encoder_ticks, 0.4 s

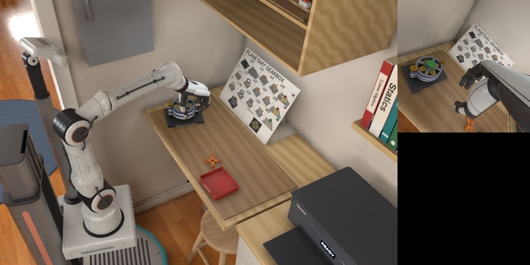R joints -29 -10 102 -17 60 -15, 506 271 178, 0 -1 -100, 88 48 0, 51, tips 21 29 176, 33 101 178, 9 102 177, -14 57 94, -30 55 84. Torso joints 269. Base. Camera 215 -1037 1245, 18 73 -67, 97 -23 1
1714,1934,3208,1852,2731,1874,51,21,29,176,33,101,178,9,102,177,-14,57,94,-30,55,84,269,0,0,2048

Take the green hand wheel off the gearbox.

1619,2016,3147,1880,2694,1868,49,21,31,176,33,102,178,9,102,178,-14,57,94,-29,56,85,269,0,0,2048
